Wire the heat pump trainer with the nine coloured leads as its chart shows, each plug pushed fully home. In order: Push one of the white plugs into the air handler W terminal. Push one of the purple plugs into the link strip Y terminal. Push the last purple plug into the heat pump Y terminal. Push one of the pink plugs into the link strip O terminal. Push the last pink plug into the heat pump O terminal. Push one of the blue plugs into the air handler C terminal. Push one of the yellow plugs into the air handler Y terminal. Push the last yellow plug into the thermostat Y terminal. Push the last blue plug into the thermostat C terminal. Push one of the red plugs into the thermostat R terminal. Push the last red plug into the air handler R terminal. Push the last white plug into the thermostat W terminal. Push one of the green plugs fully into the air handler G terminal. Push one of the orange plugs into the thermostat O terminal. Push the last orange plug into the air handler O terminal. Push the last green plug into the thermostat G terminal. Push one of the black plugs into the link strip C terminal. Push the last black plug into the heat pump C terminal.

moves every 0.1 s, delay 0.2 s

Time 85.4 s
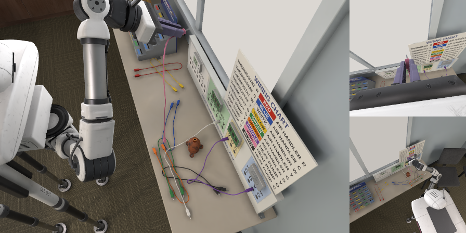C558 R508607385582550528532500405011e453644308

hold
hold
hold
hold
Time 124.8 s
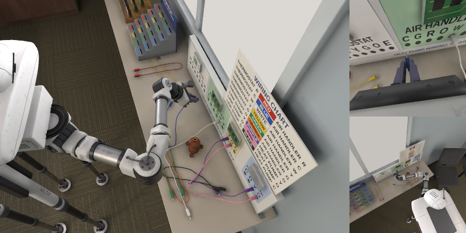C558 R531741425566571524533500406011e482695321

R506503502
hold
hold
R500500500
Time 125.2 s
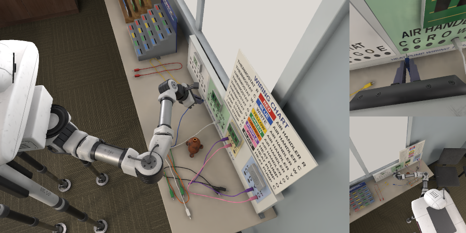C558 R536744425566571523533500405011e482697323

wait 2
R502500501500501500500
R505500501
R507500502500501500500
R507500503
R508499503
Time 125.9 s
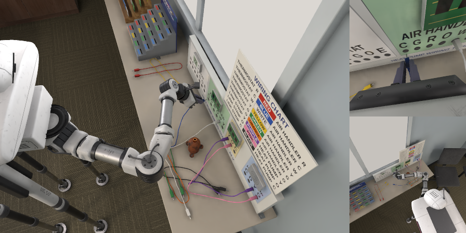C558 R537744426567571522532500405011e483697324

R509499503
R512501504
R512501504
R510501503
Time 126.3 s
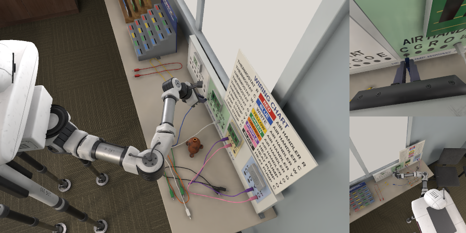C558 R540744427566571522531500405011e483697326

R509501503
hold
R507501502
hold
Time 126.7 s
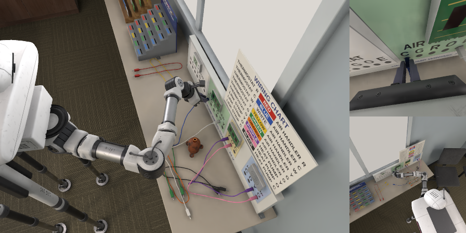C558 R542744427566572522531500405011e484697327

hold
R504501501501500498517
R502501500
R501501500
R501501500500500499500
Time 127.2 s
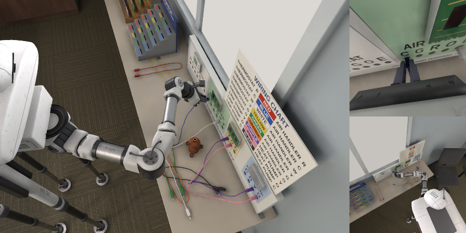C558 R542744427566572522531500405011e484697327

hold
hold
hold
hold
R497493499500500500504e499492498
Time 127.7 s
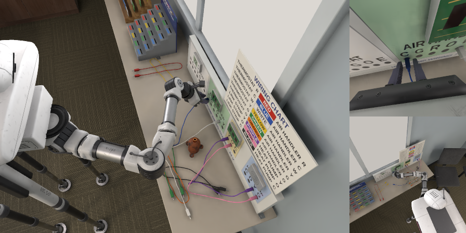C558 R542744427567571522531500405028e484698327

R493487499500501500500
R486483501500503500500
R480483505500506500500
R477489511500512500500
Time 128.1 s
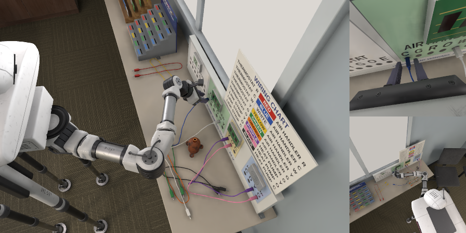C558 R541741427567571521530500405032e484695326

R476496517500516500500
R476502521500518500500
R477504522500519500500
R477505523499519500500
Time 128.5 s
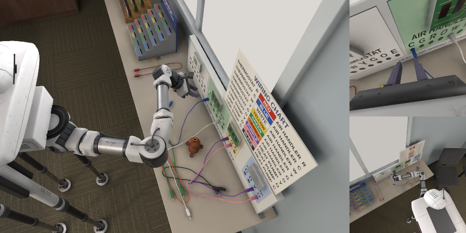C558 R530736433570571509512500401032e486692336

R477506524499519500500e501495555
R476507523500519500500e497486554
R477507523500519500500e493483552
R477507523500519500500e489483552
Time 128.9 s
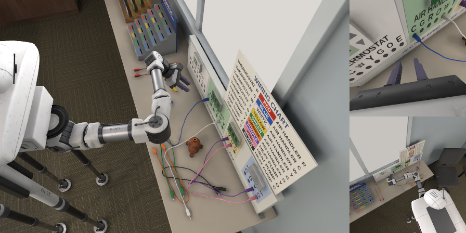C558 R520739443570571488483500402032e488692358

R477509523500519500500e485485553
R477513522500518500500e483490550
R478519521500517500500e482498546
R483527517500513501500e483501539
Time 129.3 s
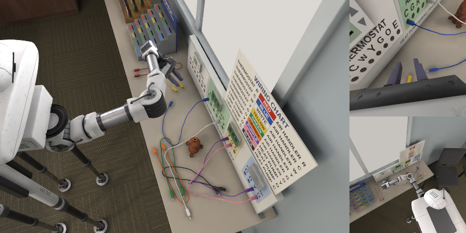C558 R509743453563570468455500411032e483684381

R488531512500509501500e485500529
R494529506e490502520
R498524502501501500500e496505509
R500516500
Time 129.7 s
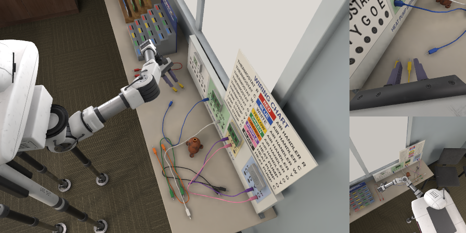C558 R503755460556571457440500420032e475684398

R500507500500500500500
R500502500
hold
hold
